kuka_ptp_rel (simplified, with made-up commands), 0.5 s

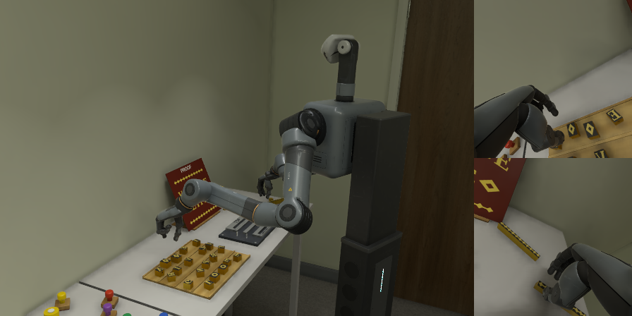R joints 25 38 -55 92 6 -60 70, 587 -155 868, 2 -2 -100, 100 -10 2, 24, tips 17 27 123, 25 67 124, 6 67 124, -13 40 67. L joints -31 27 17 119 14 -60 33, 364 531 932, 3 1 -100, -79 -61 -3, 16, tips 17 -23 124, 26 -69 125, 6 -44 75, -13 -40 67. Torso joints 790. Base. Camera -853 1256 1613, 73 -62 -27, -64 -77 2

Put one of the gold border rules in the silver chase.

R: PTP_REL {A1 -4.02, A2 6.45, A3 3.90, A4 2.82, A5 3.02, A6 4.27, A7 -2.01}
R: GRIP(24.0)
L: PTP_REL {A1 0.14, A2 0.14, A3 0.09, A4 -0.19, A5 0.22, A6 -0.02, A7 -0.08}
